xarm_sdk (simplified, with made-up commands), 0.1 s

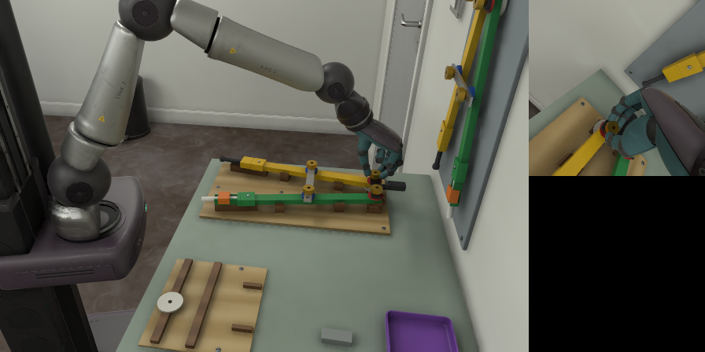R 667 15 66, -2 0 -100, 100 -5 -2, 15, tips 16 31 124, 24 61 125, 5 61 126, -10 42 57, -21 41 52. Base. Camera 334 -785 593, 9 83 -54, 99 -12 -1
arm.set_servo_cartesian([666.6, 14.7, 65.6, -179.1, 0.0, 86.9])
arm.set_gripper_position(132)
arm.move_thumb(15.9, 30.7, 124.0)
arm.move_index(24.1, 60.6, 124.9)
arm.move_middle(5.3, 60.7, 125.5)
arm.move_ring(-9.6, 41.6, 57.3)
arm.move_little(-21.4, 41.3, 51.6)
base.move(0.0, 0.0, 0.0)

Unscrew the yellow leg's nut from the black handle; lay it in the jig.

arm.set_servo_cartesian([666.6, 13.6, 68.7, -179.6, -0.3, 110.4])
arm.set_gripper_position(0)
arm.move_thumb(16.5, 45.2, 119.8)
arm.move_index(22.6, 53.0, 122.3)
arm.move_middle(5.4, 52.9, 122.4)
arm.move_ring(-10.6, 42.5, 55.8)
arm.move_little(-21.2, 41.5, 51.2)
base.move(-0.2, 0.0, 0.0)
